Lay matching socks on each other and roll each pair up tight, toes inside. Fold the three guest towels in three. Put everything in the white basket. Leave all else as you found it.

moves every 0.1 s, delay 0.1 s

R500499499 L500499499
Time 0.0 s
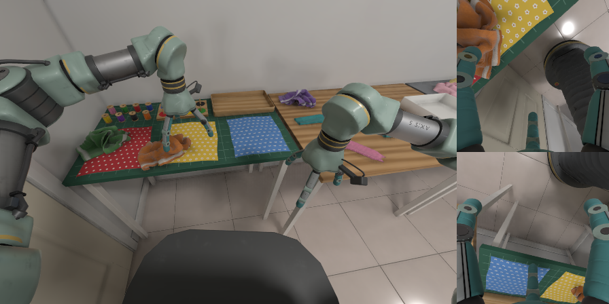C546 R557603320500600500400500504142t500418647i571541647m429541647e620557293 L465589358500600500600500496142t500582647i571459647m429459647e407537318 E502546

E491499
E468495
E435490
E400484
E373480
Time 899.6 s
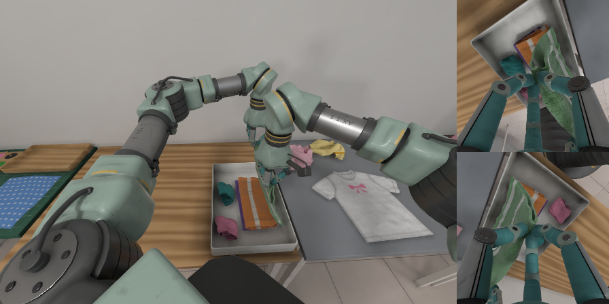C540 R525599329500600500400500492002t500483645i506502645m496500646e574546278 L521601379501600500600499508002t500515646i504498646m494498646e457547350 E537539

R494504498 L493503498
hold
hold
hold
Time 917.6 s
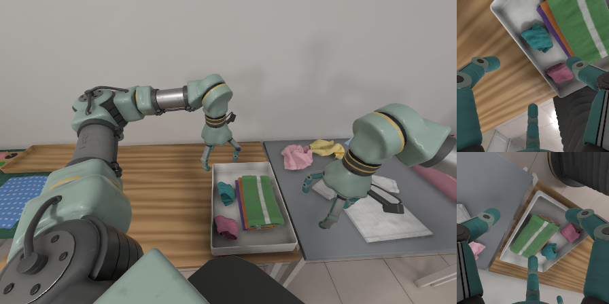C539 R561601310494600505400494495100t500442647i550529646m450529647e610550255 L486601359500599511600501492100t500558646i550471646m450471646e418550342 E537539

R529491479e519502476 L465491480502504501500
R528492480501501502500e520502473 L465492480502504501500
R527493480501502501500e518501474 L465492480502504501500
R527493480e516499475 L465493480502505501500
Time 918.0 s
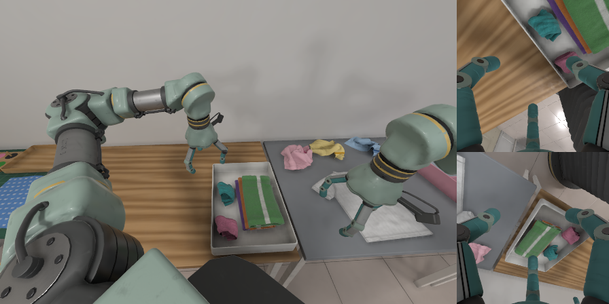C539 R570598304492600506400492495100t500442647i550529646m450529647e616550247 L475598353500599513599502488100t500558646i550471646m450471646e408550337 E537539

R527493480501503500500 L465493481501506500500
R527494480502503499500 L465494481501506500500
R527494480502504499500 L465494481501506500500
R527495480502503499500 L465495480501506500500
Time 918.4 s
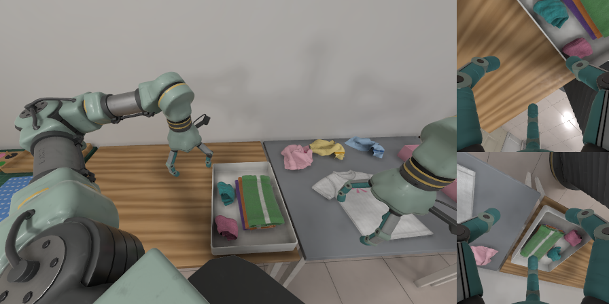C539 R579596299492599508400493498100t500442647i550529646m450529647e622550238 L464596348501599515598502482100t500558646i550471646m450471646e397551330 E537539

R527495480502503499500 L465495480501507501500
R527496480502503499500 L465495481501507500500
R525496481502503499500 L467496482501506501500
R523497482502503499500 L469497483501505500500
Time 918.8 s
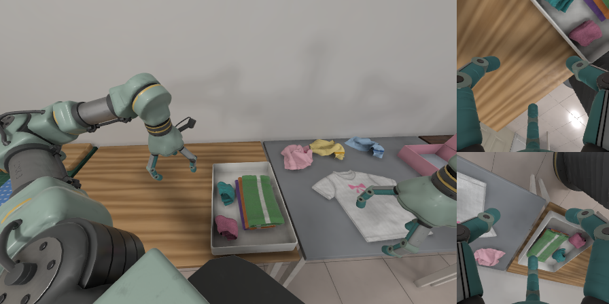C539 R587595293494599510400494502100t500442647i550529646m450529647e626549229 L454595343502599516597502475100t500558646i550471646m450471646e387555320 E537539

R519498484502503499500 L474497486501505500500
R516499487 L479498488501504500500
R510499491 L487498492
R506499495
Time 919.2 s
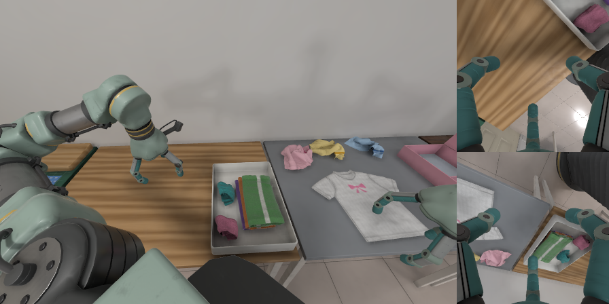C539 R593595289495599512400494504100t500442647i550529646m450529647e629549222 L446595339503599517595502470100t500558646i550471646m450471646e380559311 E537539

hold
hold
hold
hold
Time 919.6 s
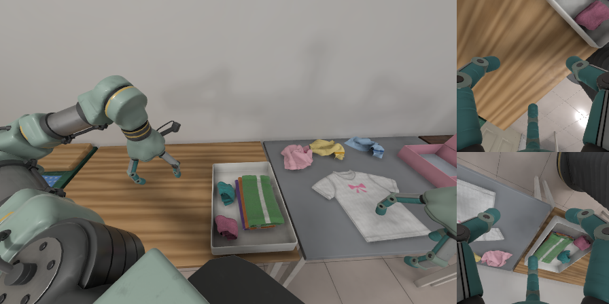C539 R594595289495599512400494504100t500442647i550529646m450529647e629549220 L444595338503598517595503469100t500558646i550471646m450471646e379559309 E537539

hold
hold
hold
hold
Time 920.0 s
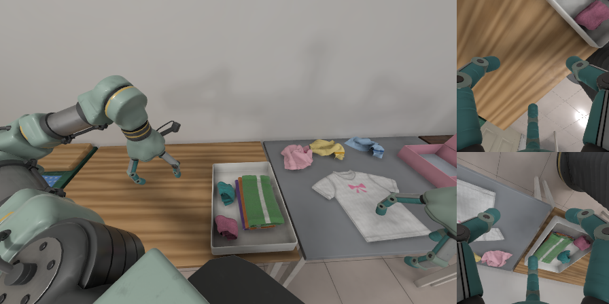C539 R594595289495599512400495505100t500442647i550529646m450529647e630549220 L444595338503598517595503469100t500558646i550471646m450471646e379559309 E537539

hold
hold
hold
hold
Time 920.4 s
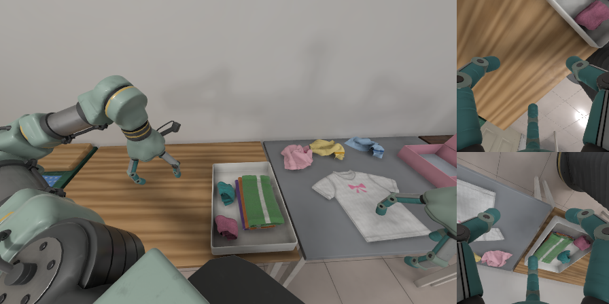C539 R594595289495599512400495505100t500442647i550529646m450529647e630549220 L444595338503598517595503469100t500558646i550471646m450471646e379559310 E537539

done
